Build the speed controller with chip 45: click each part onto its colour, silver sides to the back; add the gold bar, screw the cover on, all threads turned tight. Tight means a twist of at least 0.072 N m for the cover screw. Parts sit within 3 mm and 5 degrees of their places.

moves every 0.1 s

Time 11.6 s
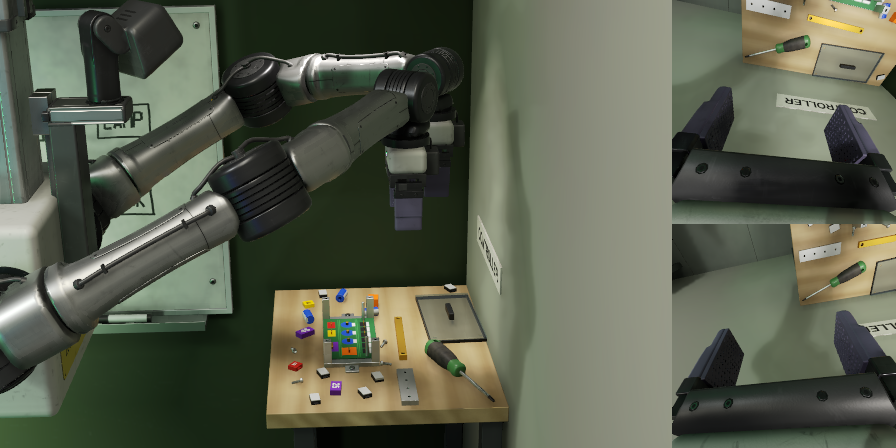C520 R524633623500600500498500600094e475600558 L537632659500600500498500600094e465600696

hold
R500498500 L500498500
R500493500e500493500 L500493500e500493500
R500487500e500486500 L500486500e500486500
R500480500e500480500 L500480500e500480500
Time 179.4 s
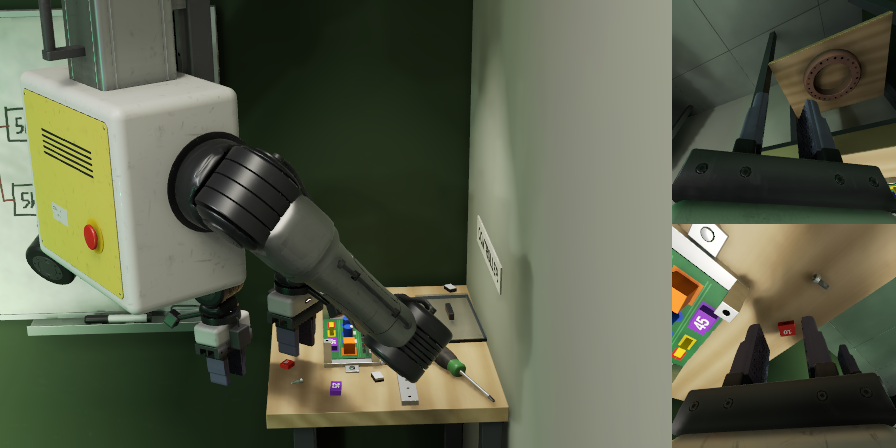C520 R479708666500600500446500416036e523670598 L449723668506600497554500584032e371674704

hold
R500504501
R500508500
R500514500
R500517500
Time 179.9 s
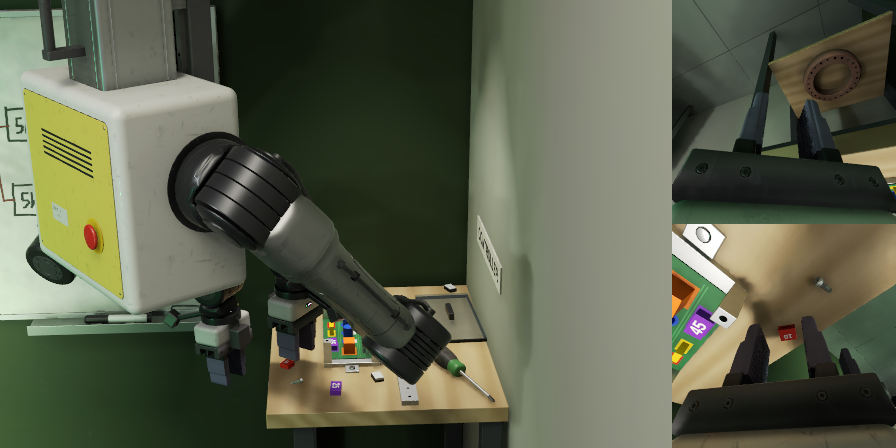C520 R479711666500600500446500416036e522671597 L449723668506600497554500584032e371674704

R500517500
R499515500
R500510500
R500506500
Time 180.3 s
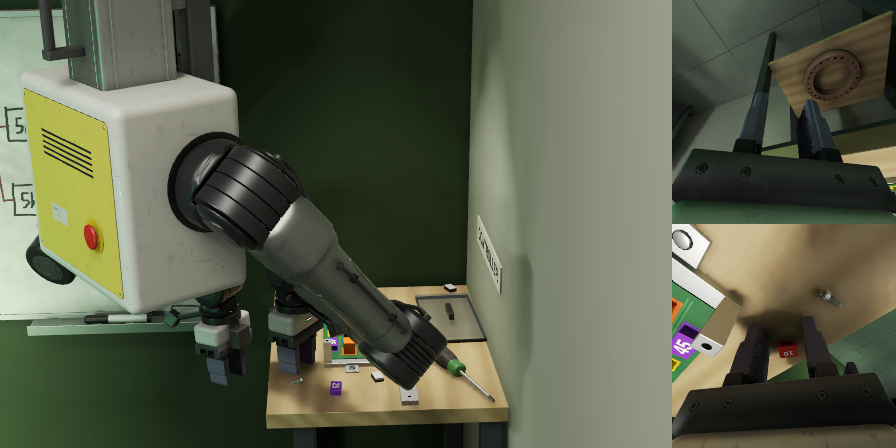C520 R479717666500600500446500416036e521672596 L449723668506600497554500584032e371674704

hold
hold
R500500500500500500478
hold
hold
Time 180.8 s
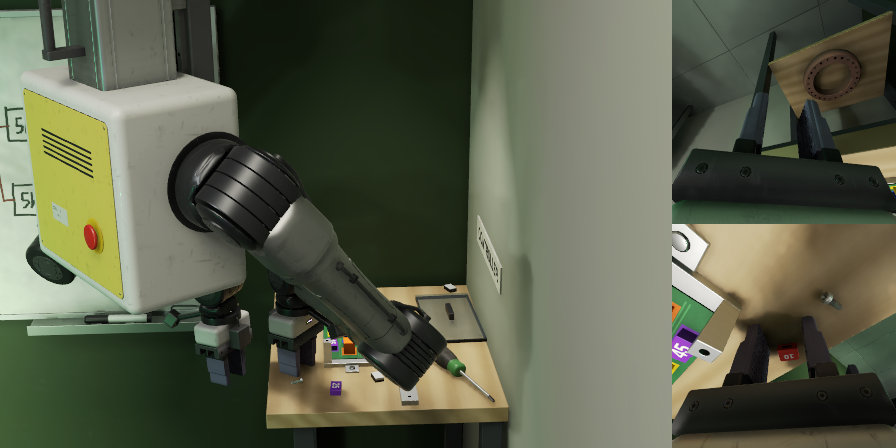C520 R479718666500600500446500416036e521672596 L449723668506600497554500584032e371674704

hold
hold
hold
hold
hold
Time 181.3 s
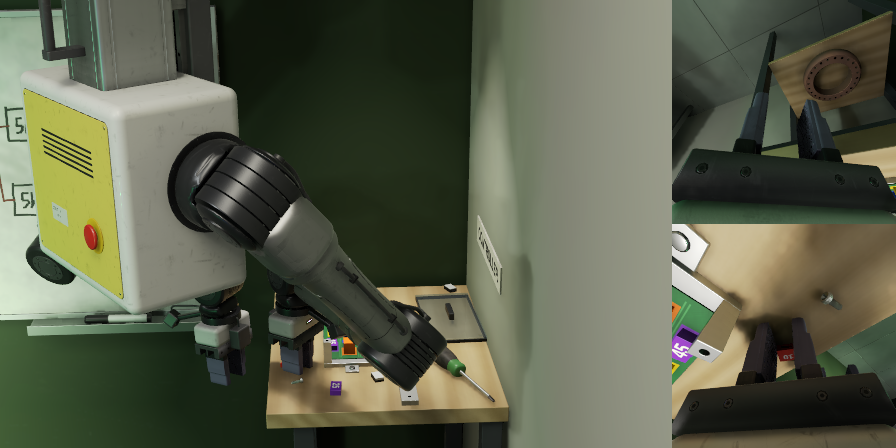C520 R479718666500600500446500416019e521672596 L449723668506600497554500584032e371674704

R500497500500500500494 L503495504499504497488
R500494500 L507487509498510493500
R500488501 L512477517497518487500
R500484503499499502500 L515469522496523482500
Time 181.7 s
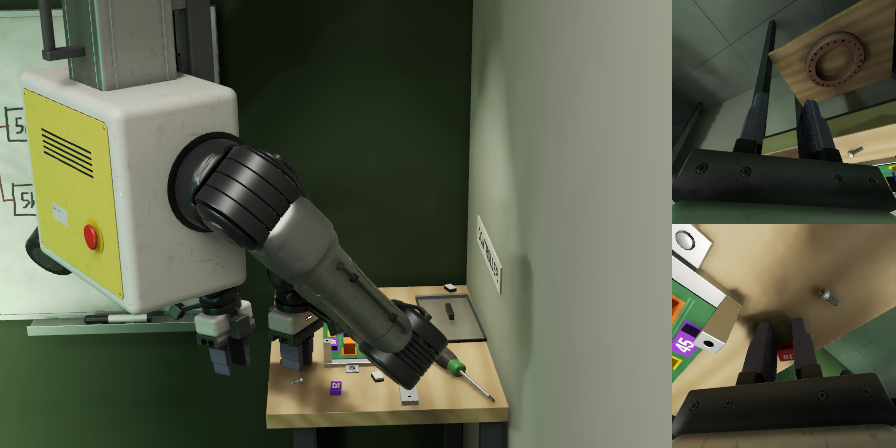C520 R479715666500600500446500416019e522672596 L451718672515599493565496576028e370669709

R498480508498497508500 L518464526497526478500
R496479513497495515500 L518462527499528477500
R495480520497493523500 L519461527501527476500
R495482525497492529500 L519461526502526475500
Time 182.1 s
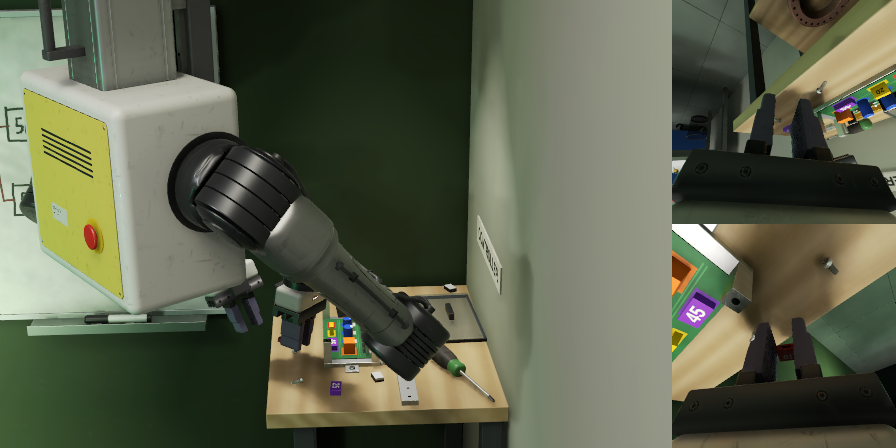C520 R478707671480598496453487412019e522670600 L459702682539590479584474547020e365653722

R494483528497491533500 L518462526503524474500
R494483528498491533500 L517464525505522475500
R494483527499492532500 L513472519505517480500
R495484525500493530500 L509481512503511486500
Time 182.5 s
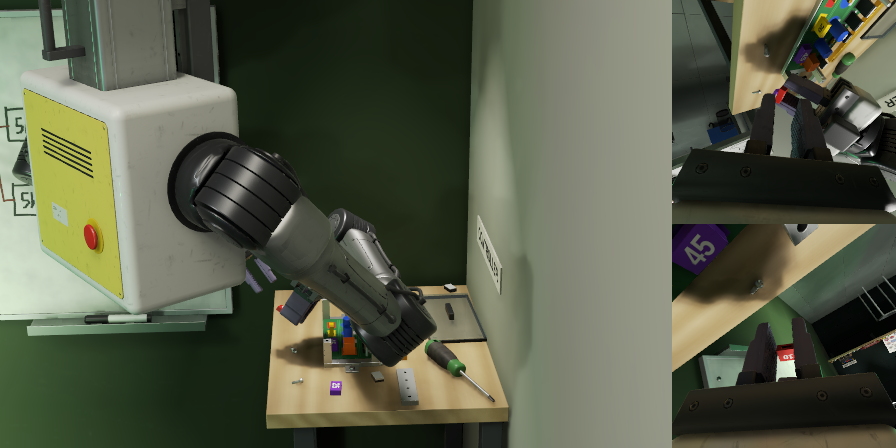C520 R476700683439579489476468408019e517668607 L466688692559574468581444519020e362638728

R497487519500495523500 L504491506501505493500
R498491512500496515500 L501497502
R499496505500498507500
L500500499500500500500
